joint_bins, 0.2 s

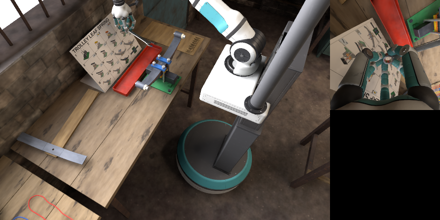R joints 5 55 57 1 75 -100, 734 -57 1086, -11 2 -99, -8 100 3, 18, tips 0 -14 145, 23 -9 145, 14 19 146, -8 10 145, -11 -4 145. Torso joints 810. Base. Camera 30 793 1923, 25 -47 -85, -88 -47 0

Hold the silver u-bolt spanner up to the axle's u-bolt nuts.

129 134 128 128 122 127 5 128 128 128 128 128 128 128 128 128 128 128 128 128 128 128 128 128 128 128
